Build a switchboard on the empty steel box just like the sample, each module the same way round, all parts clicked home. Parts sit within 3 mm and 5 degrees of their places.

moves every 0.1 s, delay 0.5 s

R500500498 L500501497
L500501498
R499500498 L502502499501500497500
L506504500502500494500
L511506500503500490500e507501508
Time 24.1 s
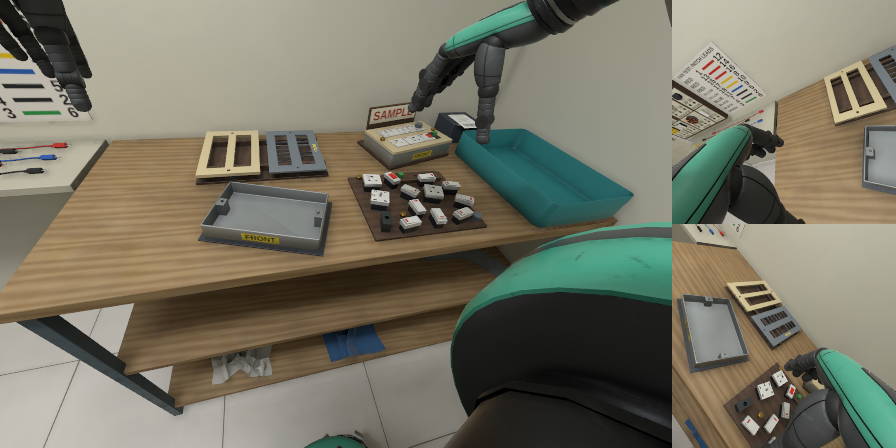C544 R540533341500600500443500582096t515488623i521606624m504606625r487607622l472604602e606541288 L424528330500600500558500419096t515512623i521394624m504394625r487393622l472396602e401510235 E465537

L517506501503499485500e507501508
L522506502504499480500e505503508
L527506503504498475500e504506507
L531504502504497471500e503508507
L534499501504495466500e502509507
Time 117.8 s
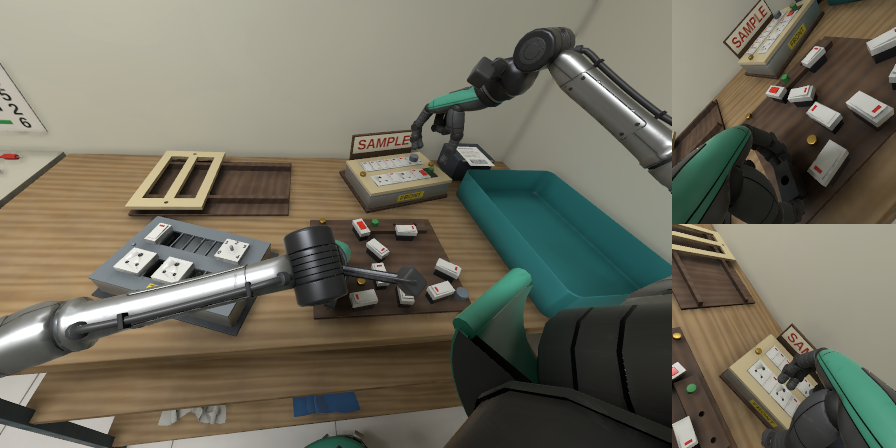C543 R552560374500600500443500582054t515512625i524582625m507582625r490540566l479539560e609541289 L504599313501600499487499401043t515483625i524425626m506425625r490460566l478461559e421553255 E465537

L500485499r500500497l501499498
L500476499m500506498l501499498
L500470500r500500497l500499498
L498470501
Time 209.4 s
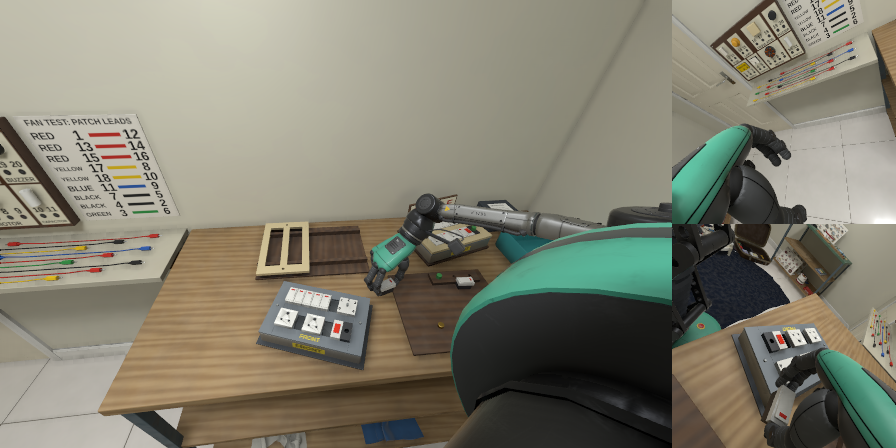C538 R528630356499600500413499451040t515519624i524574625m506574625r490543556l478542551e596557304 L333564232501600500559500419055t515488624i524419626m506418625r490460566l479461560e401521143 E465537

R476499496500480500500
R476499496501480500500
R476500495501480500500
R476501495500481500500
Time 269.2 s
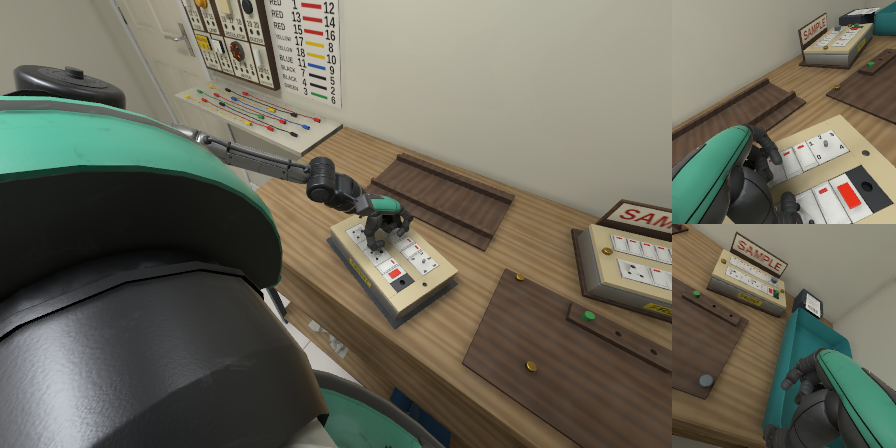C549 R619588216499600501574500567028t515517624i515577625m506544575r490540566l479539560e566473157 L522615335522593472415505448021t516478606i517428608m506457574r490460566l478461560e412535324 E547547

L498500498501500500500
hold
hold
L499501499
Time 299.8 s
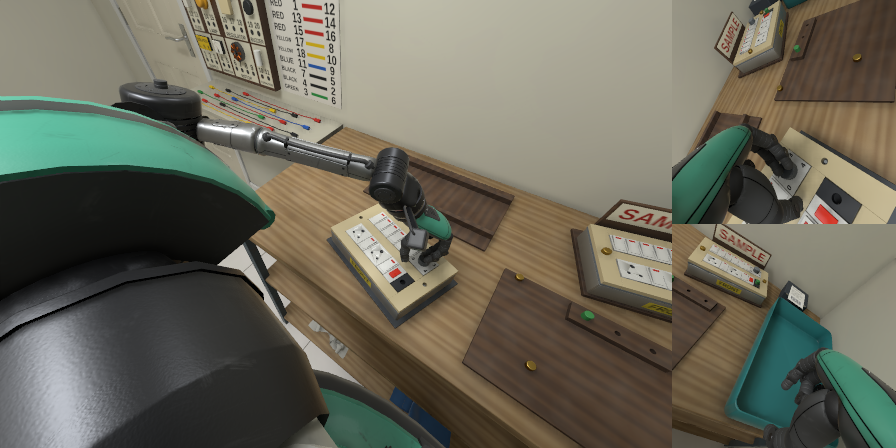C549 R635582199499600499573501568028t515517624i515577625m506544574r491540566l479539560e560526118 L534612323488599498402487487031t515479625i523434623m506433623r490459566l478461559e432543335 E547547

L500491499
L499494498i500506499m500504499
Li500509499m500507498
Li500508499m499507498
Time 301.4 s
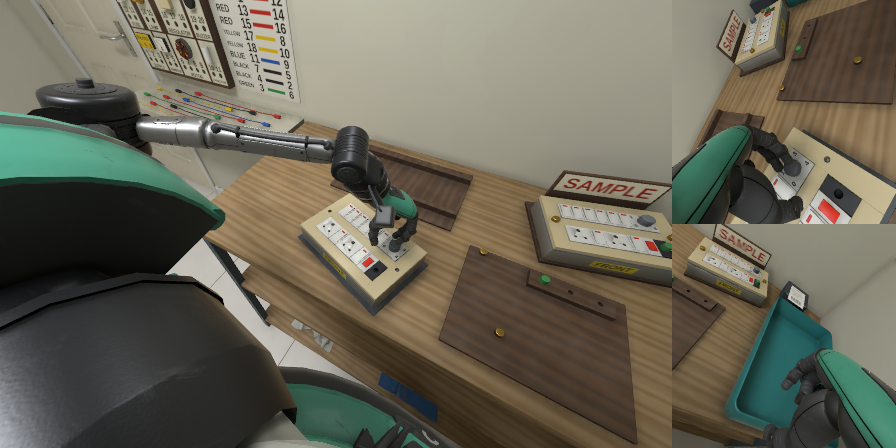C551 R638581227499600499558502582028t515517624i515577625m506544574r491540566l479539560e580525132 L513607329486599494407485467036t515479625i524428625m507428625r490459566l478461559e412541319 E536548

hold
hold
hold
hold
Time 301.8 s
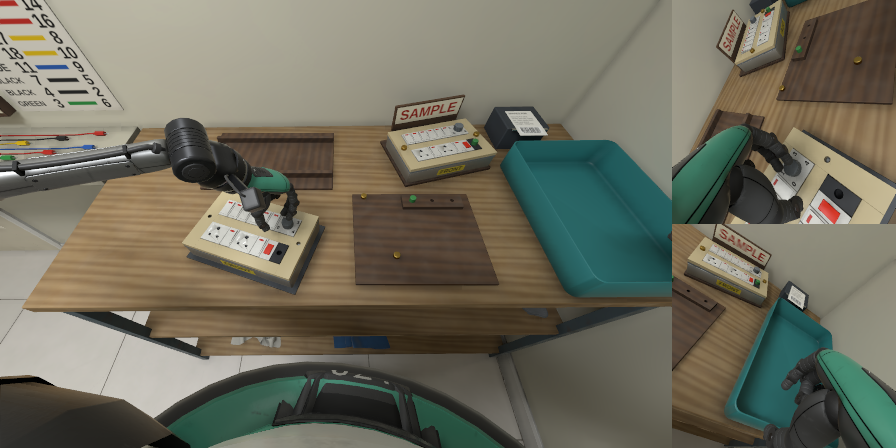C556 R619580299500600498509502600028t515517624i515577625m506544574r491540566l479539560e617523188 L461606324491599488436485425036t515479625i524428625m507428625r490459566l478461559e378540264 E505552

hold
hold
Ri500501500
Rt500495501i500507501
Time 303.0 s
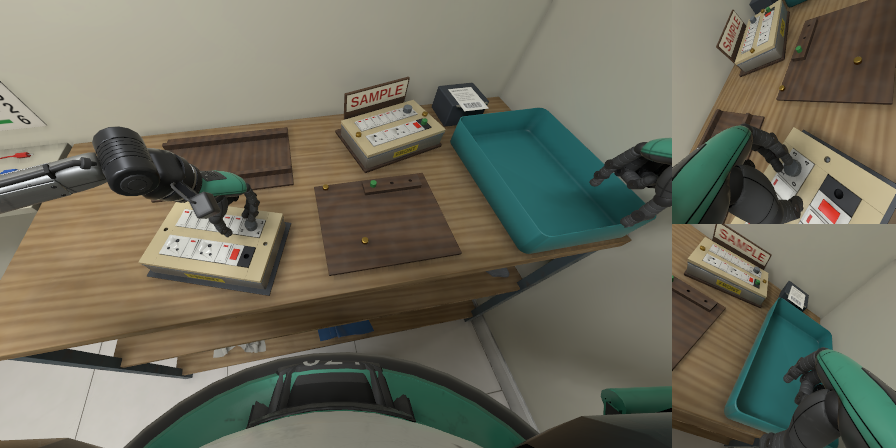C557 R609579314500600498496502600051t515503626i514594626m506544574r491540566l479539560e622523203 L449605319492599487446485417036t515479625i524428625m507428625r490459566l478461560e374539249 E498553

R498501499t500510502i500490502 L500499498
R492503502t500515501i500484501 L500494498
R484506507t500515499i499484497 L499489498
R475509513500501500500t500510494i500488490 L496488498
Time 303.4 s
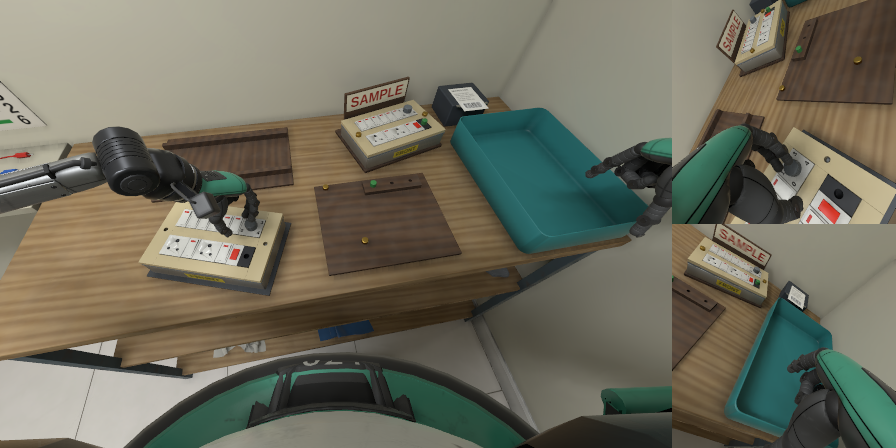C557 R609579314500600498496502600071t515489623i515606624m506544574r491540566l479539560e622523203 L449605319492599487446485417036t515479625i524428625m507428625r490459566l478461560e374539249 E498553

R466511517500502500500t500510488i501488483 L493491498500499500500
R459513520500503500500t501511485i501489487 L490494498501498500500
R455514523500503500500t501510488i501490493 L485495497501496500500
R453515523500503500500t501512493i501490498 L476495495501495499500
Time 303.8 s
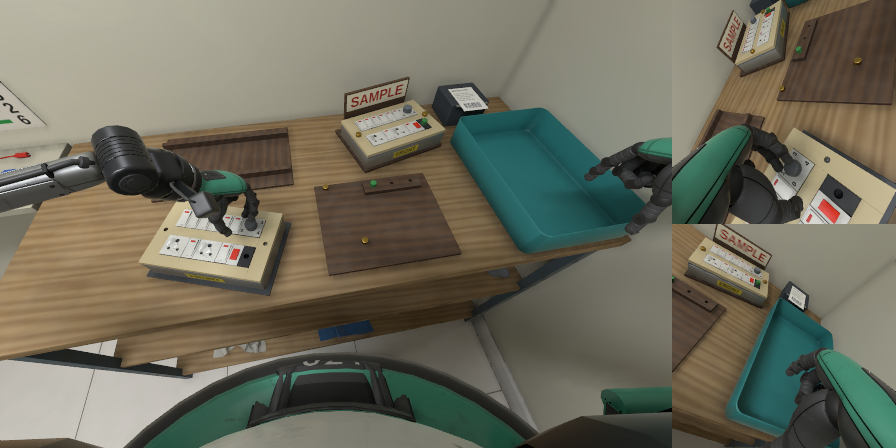C557 R607580315500600498496502600053t515500625i515593625m506544574r491540566l479539560e623523206 L449603319492599487446485417036t515479625i524427625m507428625r490459566l478461559e374539249 E498553

R454514523501503500500t501510497i501494499 L467494493502493499500
R454514523501503500500t500505499i500495500 L458492491502491499500
R454514523500503500500i500498500 L452491490502490500500
R454514523500503500500t500499500e485519565 L448490490502490499500
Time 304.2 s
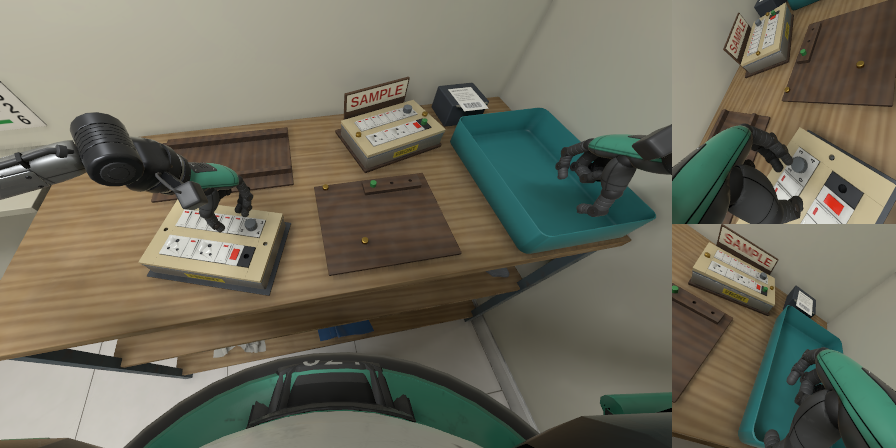C557 R595584322500600498499502600033t516512613i516578609m506544574r491540566l479539560e625524216 L447600318492599487447485416036t515479625i524427625m507428625r490459566l478461560e373537246 E498553

R454515524501504500500t500501500e480517563 L447490490503489499500
R454514524501503500500t500502499i500497499e475515561 L446490490503489499500
R454515524501503501500t500501500i500499500 L447491490502489499500
R454514524500503501500t500502499i500498499 L447490490502489499500e503496479
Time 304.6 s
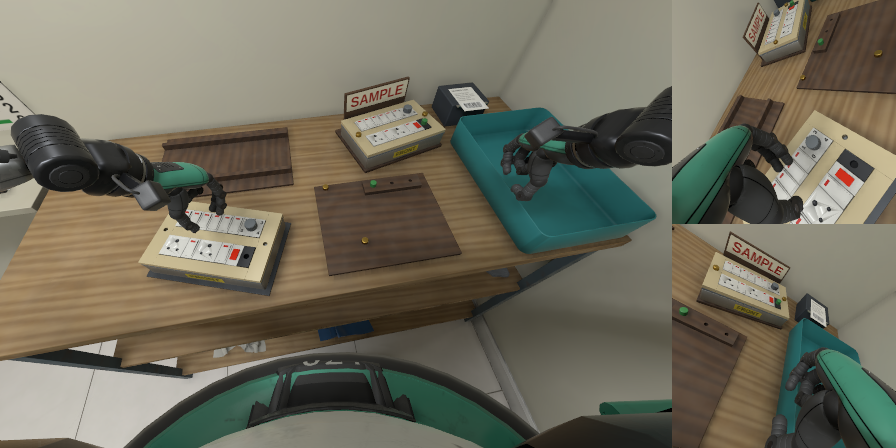C557 R576590332499600498503502600017t517524606i517569608m506544574r491540566l479539560e626529236 L434597316494599489455488411036t515479625i524427625m507428625r490459566l478461559e370532234 E498553

R454514523500503500500t501501500i500501500 L447490490503489500500e504498484
R454514523501503500500 L447490490503489500500e503498485
R456515521501503500500 L447491489502489499500
R462511519501503500500t500500501 L448488490503489499500
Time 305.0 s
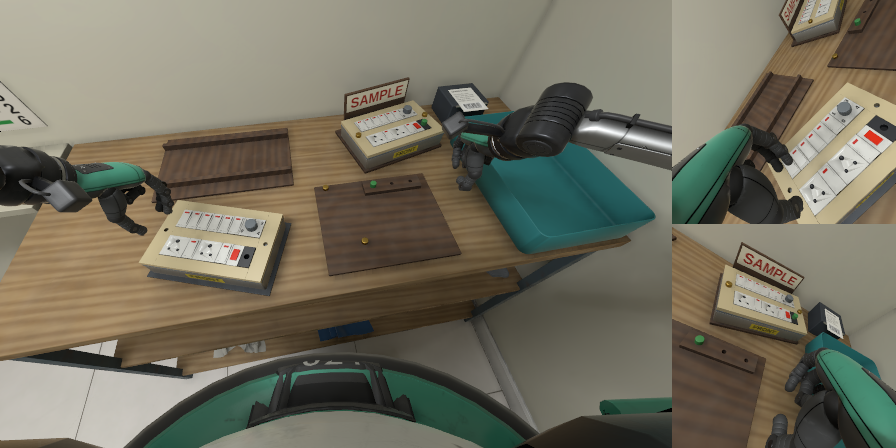C557 R554596344499600498508502600015t517525606i517567607m506544574r491540566l479539560e617537264 L410592312498600493471492405036t515479625i524427625m507428625r490459566l478461559e370524212 E498553

R469513515 L451491490502490500500
R476515512501501500500 L456492491502491500500
R483519508501501501500 L465493493502493500500
R491524504 L476495494502495500500
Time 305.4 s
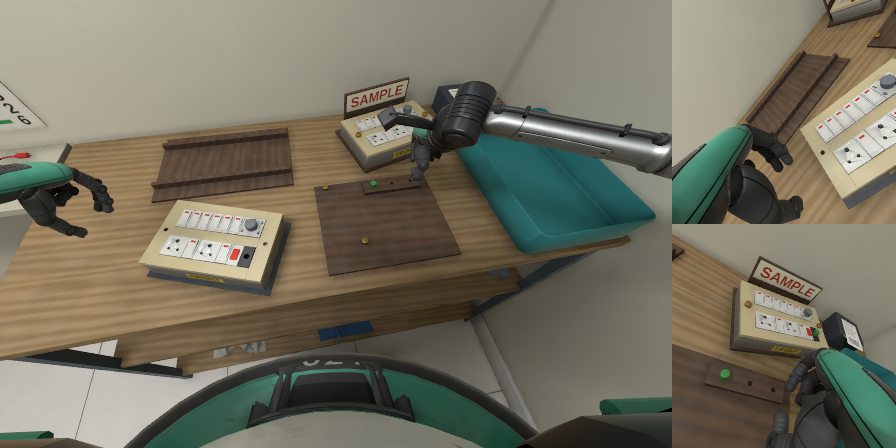C557 R538601353498600498512503599014t517526606i517567607m506544574r491540566l479539560e606541278 L391589309499600496484496401036t515479625i524427625m507428625r490459566l478461560e373522202 E498553

R496525501 L485497495501497500500
R500522499 L493499497
R500514498
R501507498
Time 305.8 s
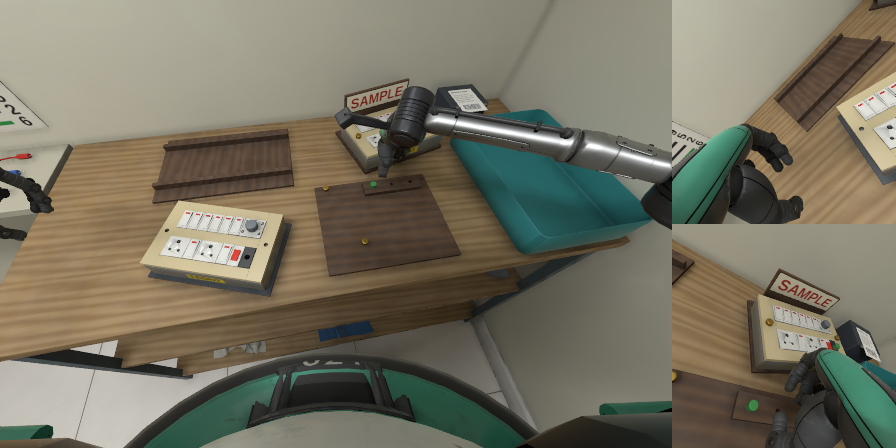C557 R524607361498600498515502599014t517526607i517567607m506544574r491540566l479539560e593546288 L372585306501600499499499400036t515479625i524427625m507428625r490459566l478461559e376521196 E498553

hold
hold
R500500498
hold
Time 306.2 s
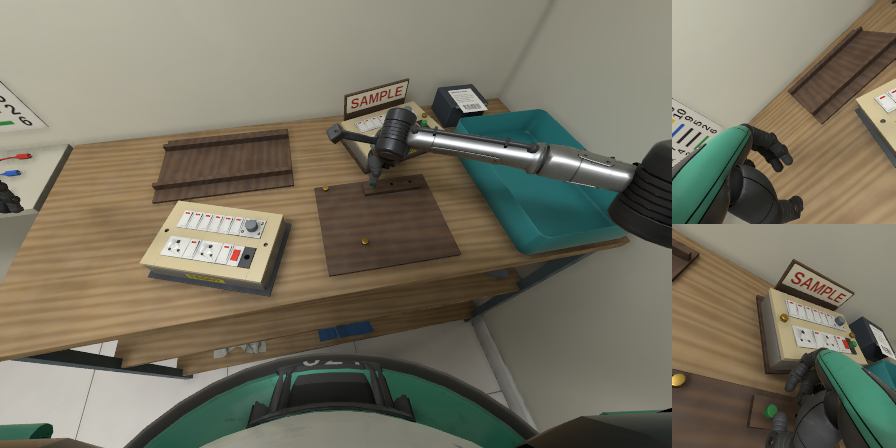C557 R521617363498600498515502599014t517526607i517567607m506544574r491540566l479539560e589551289 L364583305501600501504501400036t515479625i524427625m507428625r490459566l478461560e376521195 E498553

hold
R502502498
R503504498
R504509498
R502514498500499499500
R501516498e490505505
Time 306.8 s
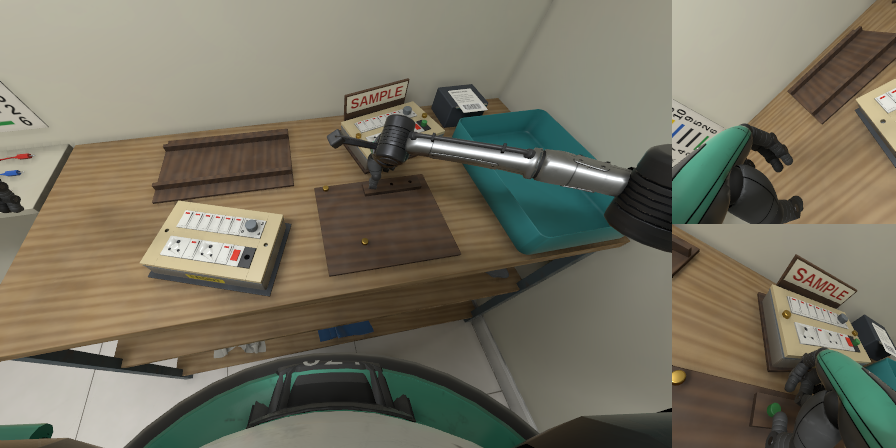C557 R521618362498600499515502599014t517526607i517567607m506544574r491540566l479539560e589551288 L364583305501600501504501400036t515479625i524427625m507428625r490459566l478461560e376521195 E498553

R500514498500500500500
R500509498
R500505498
hold
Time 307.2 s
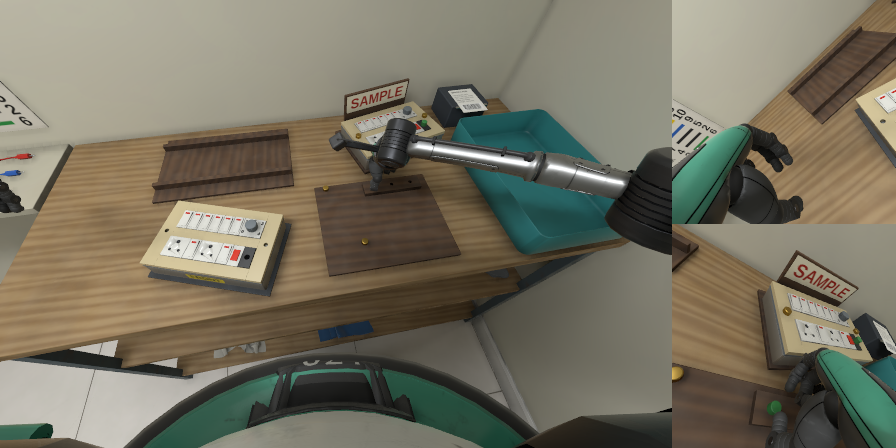C557 R522621362498600499515502599014t517526607i517567607m506544574r491540566l479539560e589553288 L364583305501600501504501400036t515479625i524427625m507428625r490459566l478461559e376521195 E498553

hold
hold
Rt500505500i500496501
Ri501491501
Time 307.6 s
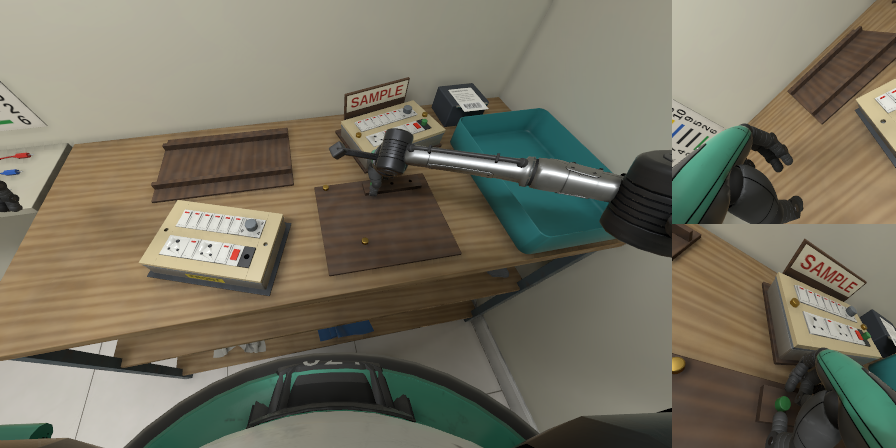C557 R522625362498600498515502599014t517526607i517567607m506544574r491540566l479539560e589553288 L364583305501600501504501400036t515479625i524427625m507428625r490459566l478461560e376521194 E498553

Ri500495500
Rt500502500i501494500
hold
Rt500502500
Rt500501499i500498499
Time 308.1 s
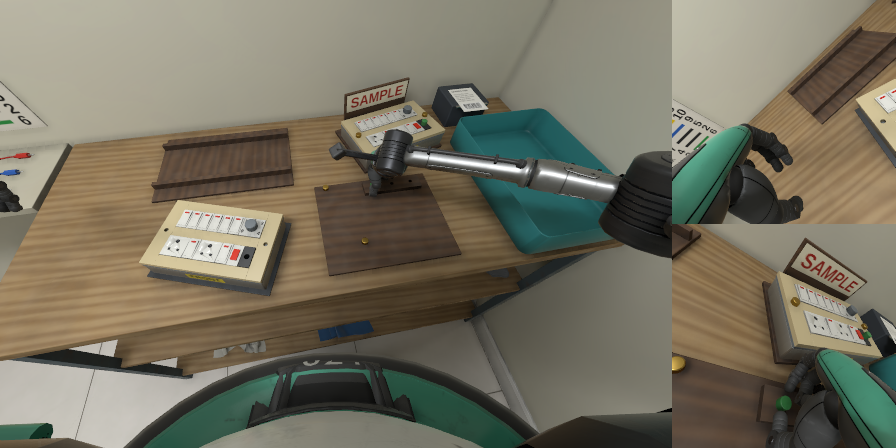C557 R522625362498600499515502599009t517530607i518564608m506544574r491540566l479539560e589553288 L364583305501600501504501400036t515479625i524427625m507428625r490459566l478461560e376521194 E498553

Rt501505497i501493496m500500498r499501498l500500498
Rt501509494i502489493m500500497r500500497
Rt501511494i502488493m500500497l501500497
R500497498t500507497i502491495m500500497r500500497
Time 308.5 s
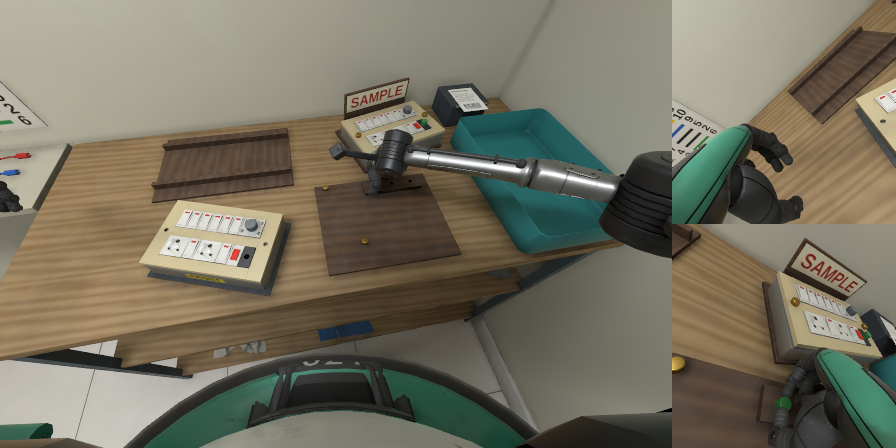C557 R522625362498600499515502599005t517531607i518559609m506544574r491540566l479539560e589553288 L364583305501600501504501400036t515479625i524427625m507428625r490459566l478461560e376521195 E498553

R500490498t500505497i502492495m500500497r500500497l501501497
R501481498m500500497
R501473498i501492496m500500497r500500497l500500498
R499470498t500504497m500500497l500500498
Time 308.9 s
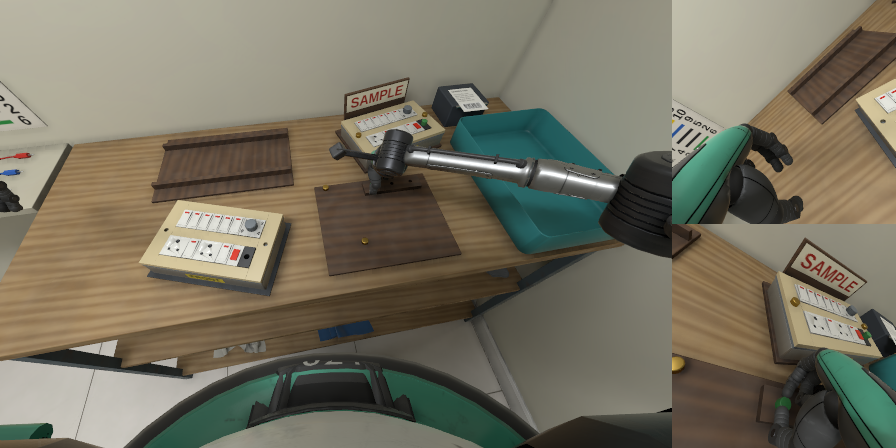C557 R522625362498600499515502599003t518533606i518559608m506544572r490540564l479539558e589553288 L364583305501600501504501400036t515479625i524427625m507428625r490459566l478461560e376521194 E498553

R496472496
R493478492m500500497r499501498l500501498e494491507
R487485488i502493496
R481491483t500503498m500501498
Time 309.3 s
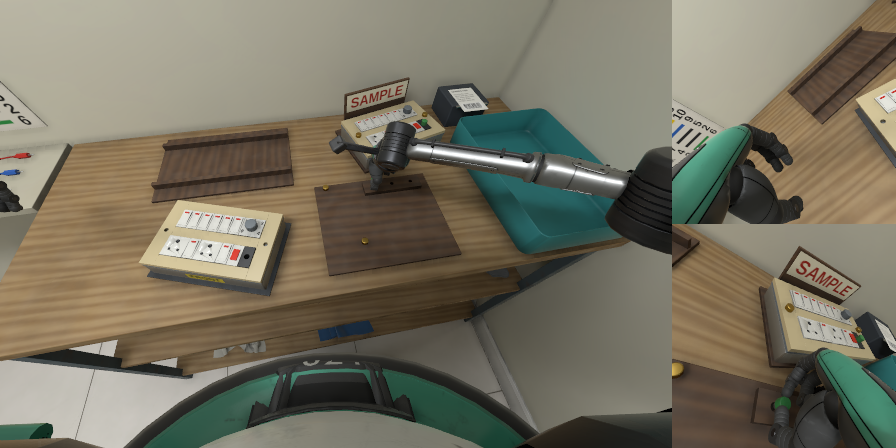C557 R522620362498600499515502599003t518533606i519559608m506544568r491540561l479540555e590552288 L364583305501600501504501400036t515479625i524427625m507428625r490459566l478461560e376521194 E498553

R474495478m500501498r500501499l500501499
R469498473
R464498469
R461498467r500501499e471505512
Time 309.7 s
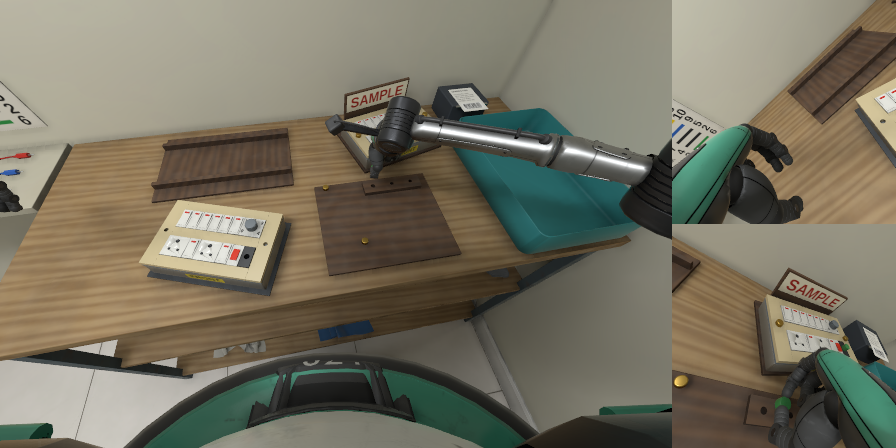C557 R519608360498600499515502599003t518533606i518559609m506544564r490541558l479540552e591547289 L364583305501600501504501400036t515479625i524427625m507428625r490459566l478461560e376521195 E498553

R459497467e468504513
R459497467r500501499e466505512
R460497467t500504498i501492495e465507510
R460497466t499503498i500493496e463506508
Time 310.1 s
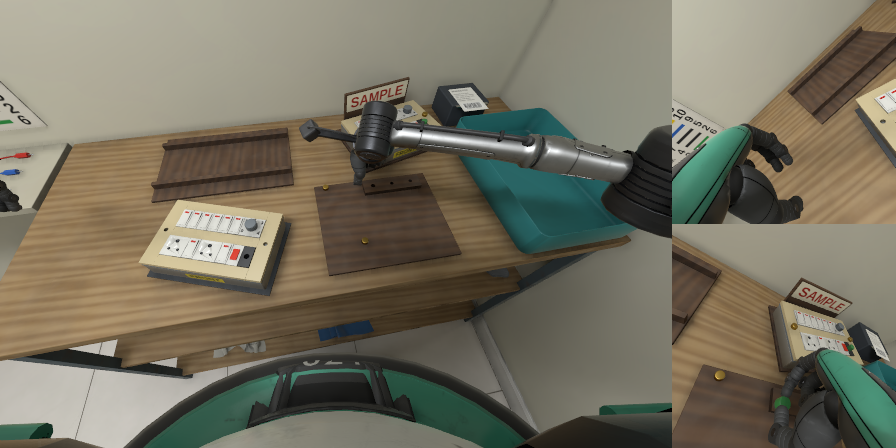C557 R509607351498600499515502599004t518533606i519559609m506545562r490541557l478541551e587548291 L364582305501600501504501400036t515479625i524427625m507428625r490459566l478461560e376521194 E498553

R460497466e462506506
R460497466t500503498e460506504
R460497467t500504497i502492495e459506502
R460498467t500503498i502493496e459505500
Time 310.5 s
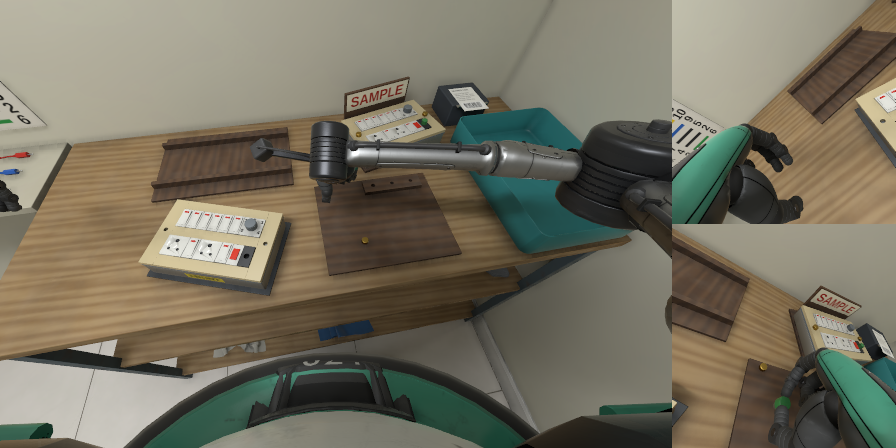C557 R490605337498600499515501599004t518533606i519559609m506545562r490542556l478541551e573550296 L364582305501600501504501400036t515479625i524427625m507428625r490459566l478461560e376521194 E498553

R461498468e459504498
R465498470501500500500
R471498475
R477501480
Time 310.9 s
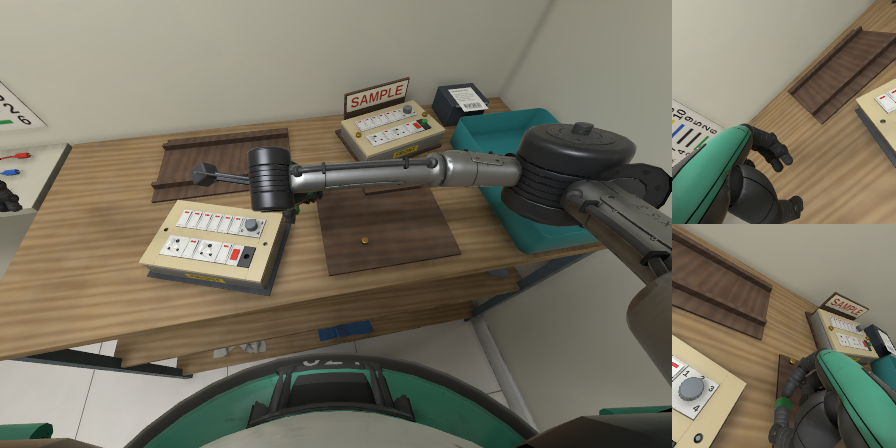C557 R474604324498600499515502599004t518533606i518559608m506545562r490542556l478541551e557553298 L364583305501600501504501400036t515479625i524427625m507428625r490459566l478461560e376521195 E498553

R483507485
R488513488
R493515493
R497513496
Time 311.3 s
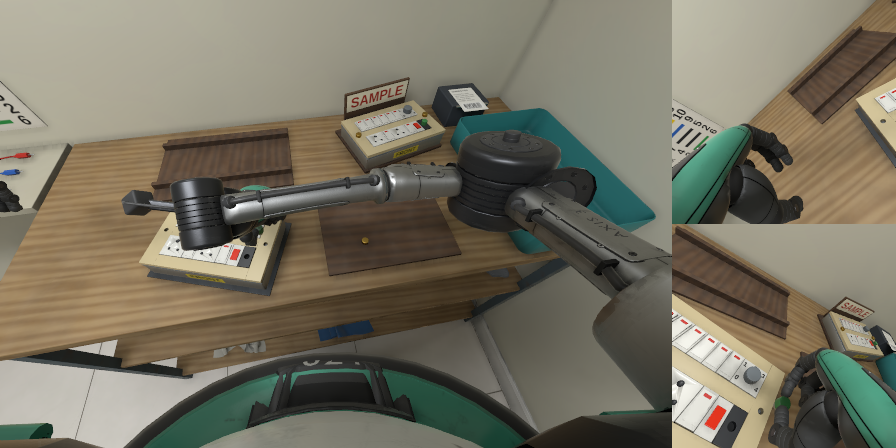C557 R459603312498600500515501599004t518533606i519559609m506545562r490542556l478541551e541555296 L364583305501600501504501400036t515479625i524427625m507428625r490459566l478461560e376521195 E498553

hold
hold
hold
R501508499500500498500
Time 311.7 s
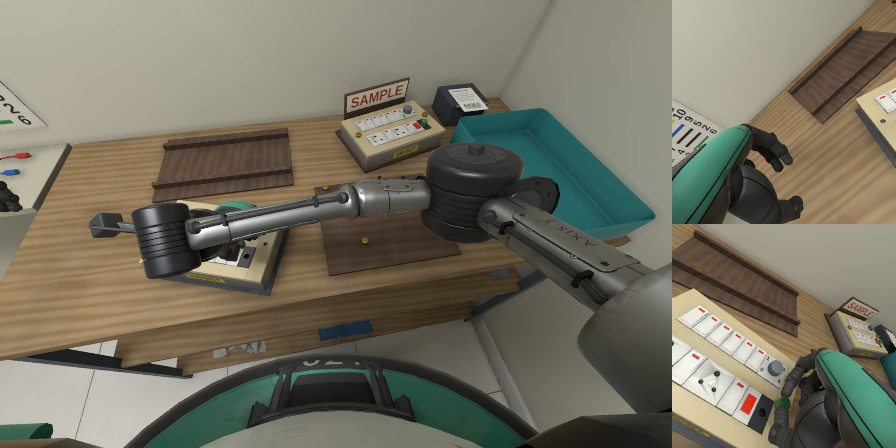C557 R454606307498600499515501599004t518533606i519559609m506545562r490542556l478541551e536556294 L364583305501600501504501400036t515479625i524427625m507428625r490459566l478461560e376521195 E498553

R501514500499500497500
R500513499e499510496
R500507499500500499500e501511495
R501504499
R501503499
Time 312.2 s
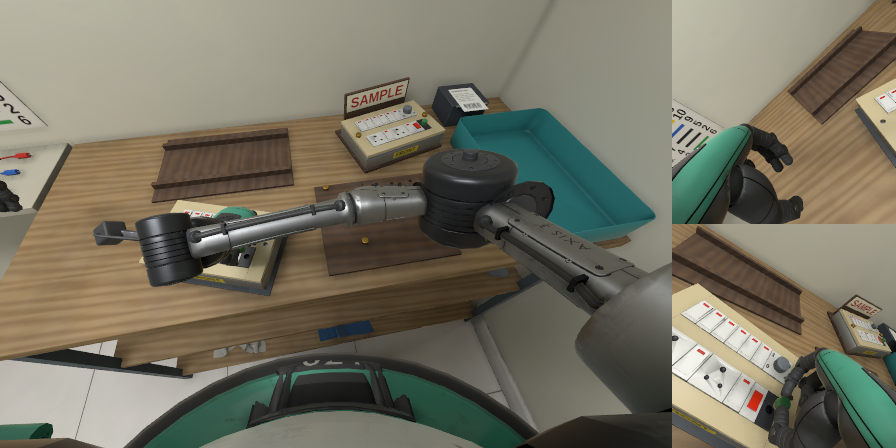C557 R453608307498600499515501599004t518533606i519559609m506545562r490542556l478541551e535558294 L364583305501600501504501400036t515479625i524427625m507428625r490459566l478461560e376521195 E498553

hold
R500501498
hold
hold
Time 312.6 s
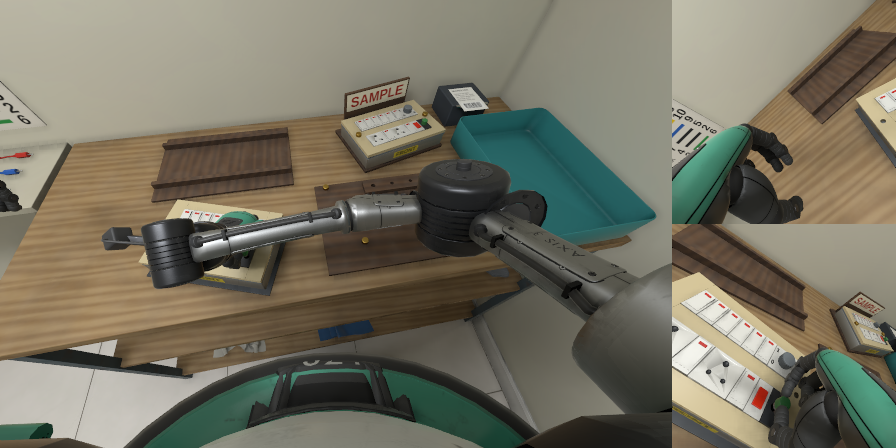C557 R454613307501600499515501599004t518533606i519559609m506545562r490542556l478541551e534561292 L364582305501600501504501400036t515479625i524427625m507428625r490459566l478461560e376521194 E498553

R500502499
R500505499
R500507498
R501507498
R501509499t501504497i501491494
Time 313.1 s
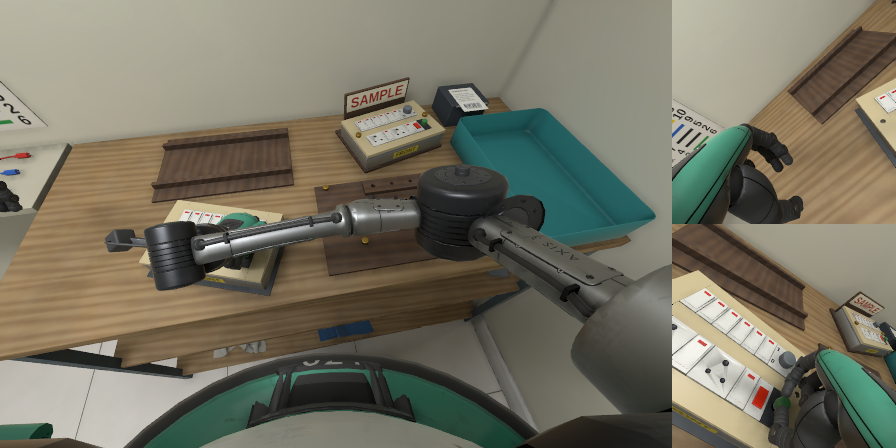C557 R454613307501600499515501599004t518533606i519559609m506545562r490542556l478541551e534562291 L364583305501600501504501400036t515479625i524427625m507428625r490459566l478461560e376521194 E498553

R501510499t500507497i501489493e502508496
R501511499t501509496i502487492e502511495
R501512499t501511495i503485492e502511495
R501512499t501513493i503484491
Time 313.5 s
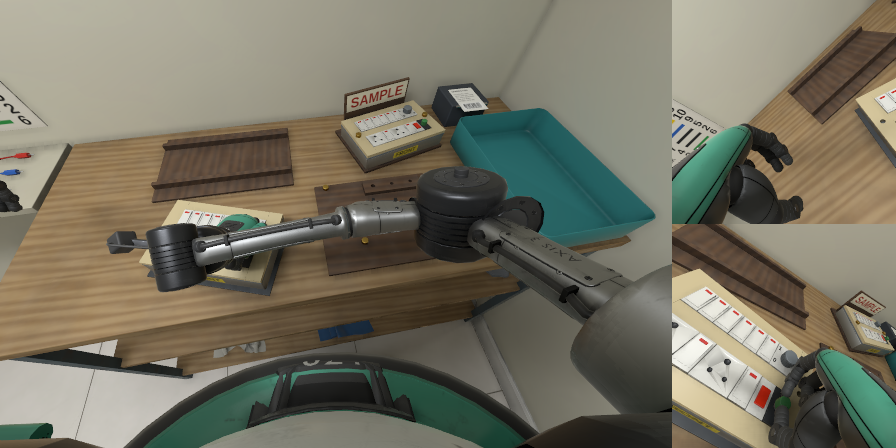C557 R453615308501600499515501599004t518533606i519559608m506545562r490542556l478541551e534562291 L364583305501600501504501400036t515479625i524427625m507428625r490459566l478461560e376521195 E498553

R500509499t502514493
R501504499
R501499499
R501499499
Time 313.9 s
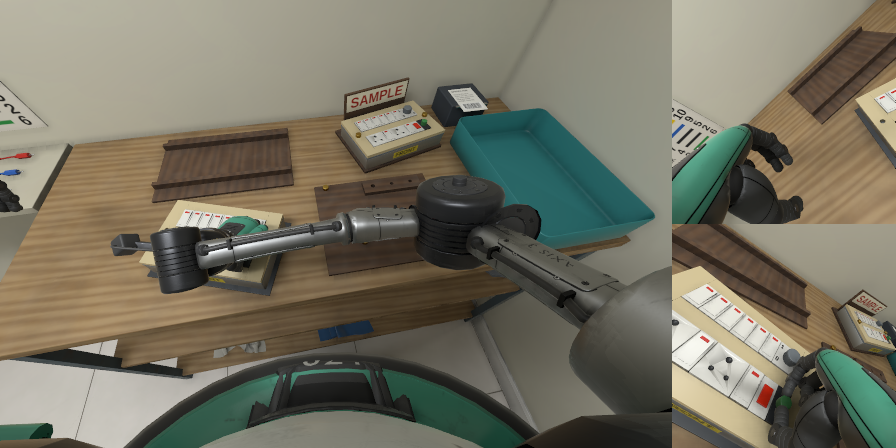C557 R453617308501600499515501599004t518533606i520559607m506545562r490542556l478541551e534565290 L364582305501600501504501400036t515479625i524427625m507428625r490459566l478461560e376521195 E498553

hold
Rt501513493i503485491
Rt501508495i502489493r499501499l500501499
Rt500505498i501493496r500501499
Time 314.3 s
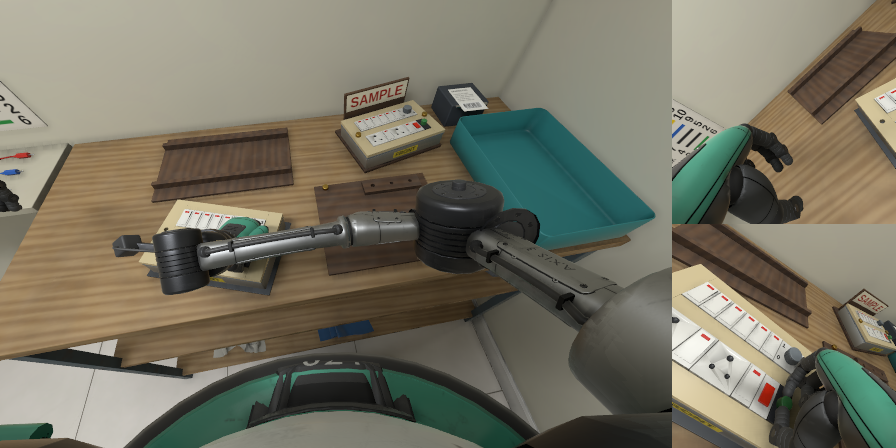C557 R454617307501600499515501599004t517533607i518559608m506545562r490542556l478541551e535566289 L364582305501600501504501400036t515479625i524427625m507428625r490459566l478461559e376521195 E498553

Rt500502499i500498499l501500500
Rt500499500i500501500r500499501l500499501
Rt500498500
Rt500497500i500502500
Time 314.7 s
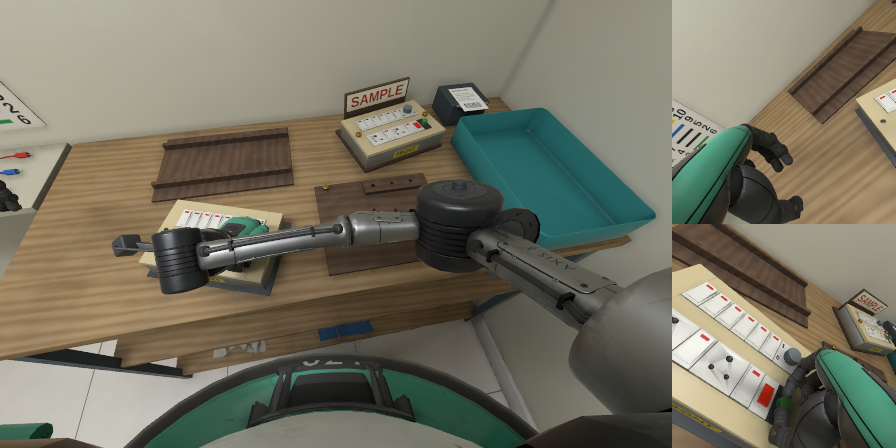C557 R454617307501600499515501599004t518533607i519558608m506545562r490542556l478541551e535566289 L364582305501600501504501400036t515479625i524427625m507428625r490459566l478461560e376521194 E498553

Rt500497500i500503500
Rt500495500i499507499m500500502r500500501l501500501
Ri499507500m500499506r500499504
R500500498t499498500m500498507l501498505
Ri500502500m500499507r500499507l500499503
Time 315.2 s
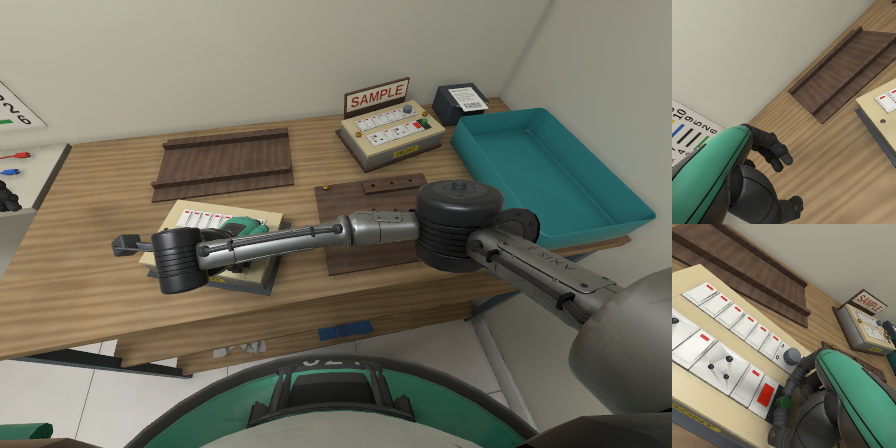C557 R454616307501600499515501599006t518531607i518560608m506545562r490542556l478541551e535566289 L364582305501600501504501400036t515479625i524427625m507428625r490459566l478461560e376521194 E498553

Rm500500506
R500499499r500500504l500500502
R500497499r500500502
R501492499501501501500m500500501
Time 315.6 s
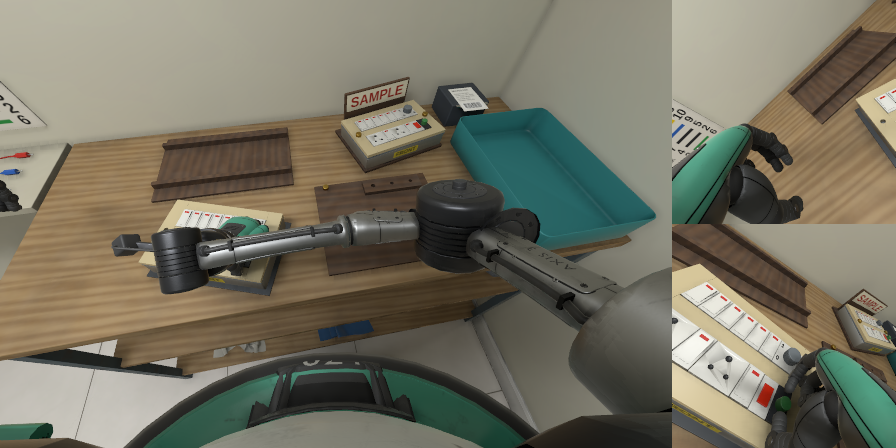C557 R454616307501600499515501599014t518526607i517567608m506544566r490541559l478541552e535566289 L364582305501600501504501400036t515479625i524427625m507428625r490459566l478461560e376521194 E498553

R501488497502501502500r500500501l500500502
R499490488
R498497481
R498504483l501500501
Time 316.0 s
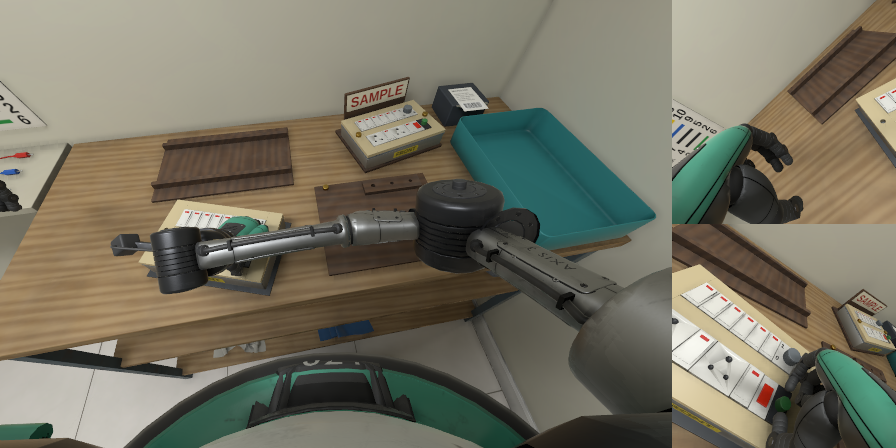C557 R454616307501600499515501599014t517526607i517568608m506543573r490541565l478540557e534565289 L364582305501600501504501400036t515479625i524427625m507428625r490459566l478461560e376521194 E498553

R499508492
R500511498
R501511499l500499501
R501510499
